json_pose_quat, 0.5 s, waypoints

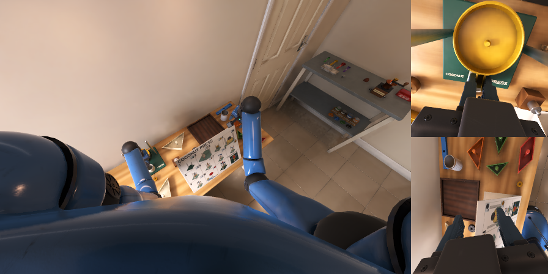R 580 -92 334, 32 8 -94, -48 -85 -24, 62. L 335 443 93, -1 0 -100, 71 -71 0, 15. Base. Camera 96 11 962, 49 8 -87, 15 -99 0
{"right": {"position": [0.580, -0.092, 0.334], "rotation": [0.085, -0.949, 0.264, -0.147], "gripper": 0.062}, "left": {"position": [0.335, 0.443, 0.093], "rotation": [0.000, 0.924, 0.383, -0.003], "gripper": 0.015}, "base": [0.000, 0.000, 0.000]}

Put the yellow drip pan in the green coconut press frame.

{"left": {"position": [0.334, 0.442, 0.080], "gripper": 0.009}}
